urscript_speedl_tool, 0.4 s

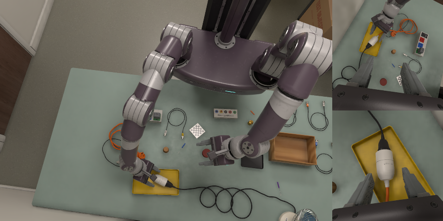R -57 1130 34, 44 86 -26, -38 -8 -92, 62. L 133 841 109, -55 83 0, -9 -6 99, 60. Base. Camera 1175, 0 95 31, 100 0 0

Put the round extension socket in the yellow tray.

speedl(in_tool([-0.003, -0.062, -0.167, 0.00, -0.03, 0.01]), a=5) # right
rq_move(88) # right
speedl(in_tool([0.000, 0.000, 0.000, 0.00, 0.00, 0.00]), a=5) # left
rq_move(93) # left
set_base([0.000, 0.000, 0.000])
